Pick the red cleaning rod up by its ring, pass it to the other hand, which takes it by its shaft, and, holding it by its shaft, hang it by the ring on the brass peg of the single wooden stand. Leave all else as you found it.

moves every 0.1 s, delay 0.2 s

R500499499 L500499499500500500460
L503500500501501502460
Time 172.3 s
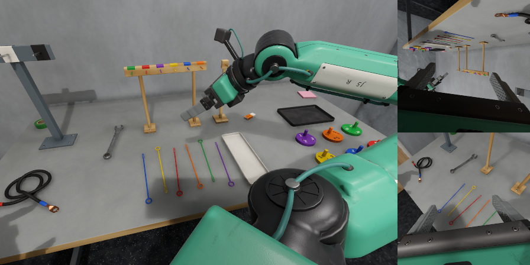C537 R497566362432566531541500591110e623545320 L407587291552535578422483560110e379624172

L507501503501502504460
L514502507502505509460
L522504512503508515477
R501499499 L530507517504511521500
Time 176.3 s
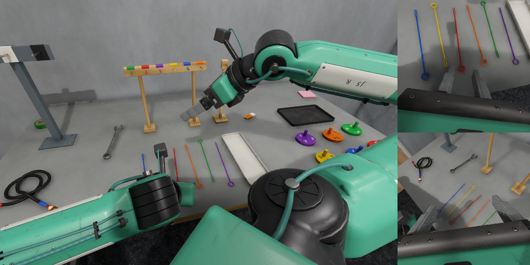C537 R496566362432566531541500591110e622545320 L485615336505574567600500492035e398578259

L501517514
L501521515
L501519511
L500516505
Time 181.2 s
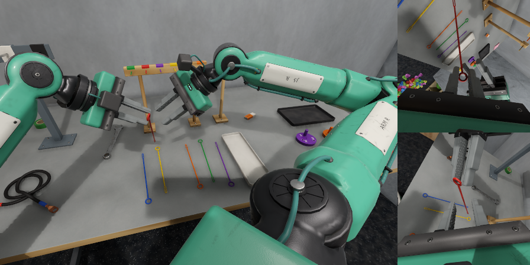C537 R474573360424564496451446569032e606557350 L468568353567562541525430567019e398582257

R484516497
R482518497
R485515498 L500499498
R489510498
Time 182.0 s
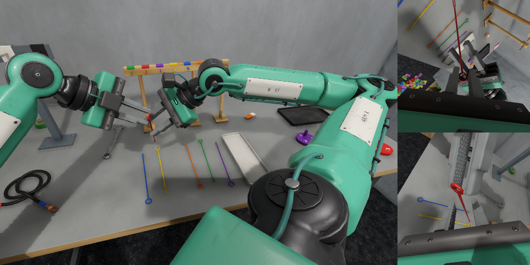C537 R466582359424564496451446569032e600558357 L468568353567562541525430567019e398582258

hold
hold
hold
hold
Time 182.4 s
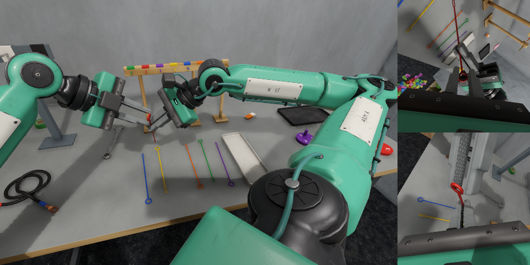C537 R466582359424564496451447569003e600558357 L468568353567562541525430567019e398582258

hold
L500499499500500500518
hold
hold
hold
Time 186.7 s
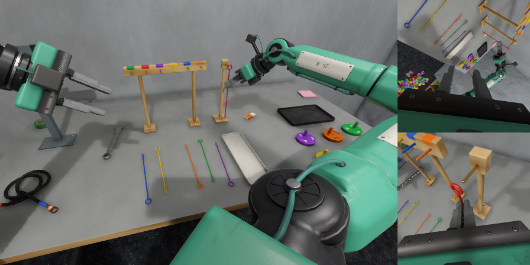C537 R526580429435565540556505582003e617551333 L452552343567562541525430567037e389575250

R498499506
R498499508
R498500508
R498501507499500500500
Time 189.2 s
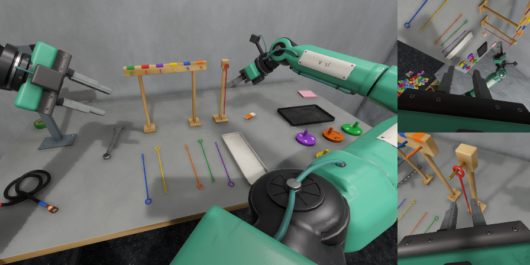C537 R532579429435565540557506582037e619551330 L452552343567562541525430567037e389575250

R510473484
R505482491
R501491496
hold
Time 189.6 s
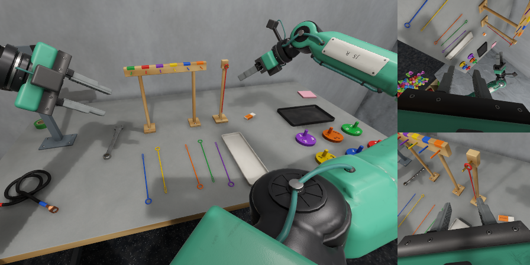C537 R539567420435565540557506582051e623550321 L451552343567562541525430567037e389575251

hold
hold
hold
hold
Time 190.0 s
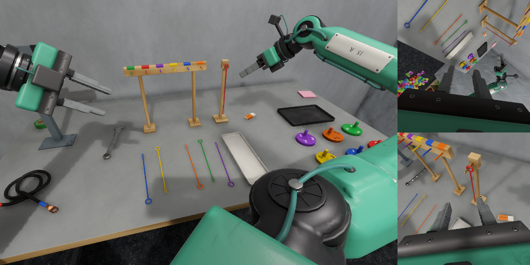C537 R539565420435565539557506582051e623549321 L452552343567562541525430567037e389575251

hold
hold
hold
hold
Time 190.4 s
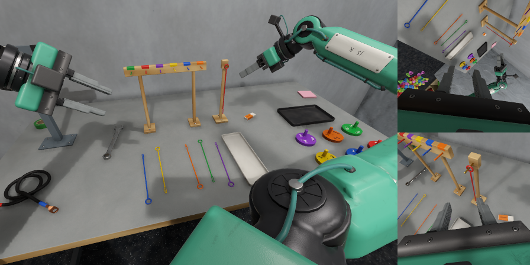C537 R539566420435565539557506582051e623549321 L452552343567562541525430567037e389575251

hold
hold
hold
hold
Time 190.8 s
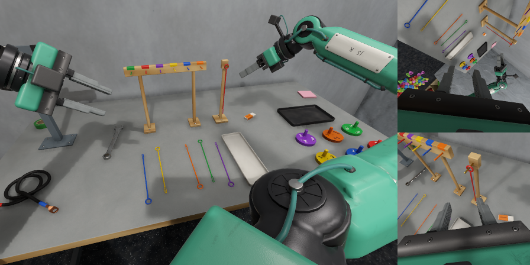C537 R539566420435565539557506582051e623549321 L452552343567562541525430567037e389575251

hold
hold
hold
hold
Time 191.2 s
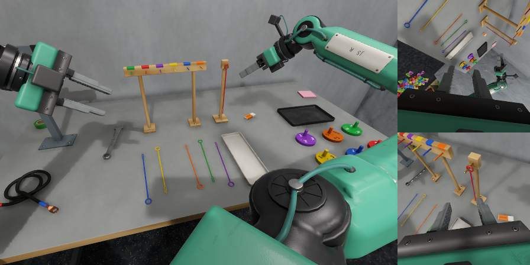C537 R539566420435565539557506582051e623549321 L452552343567562541525430567037e389575251

done
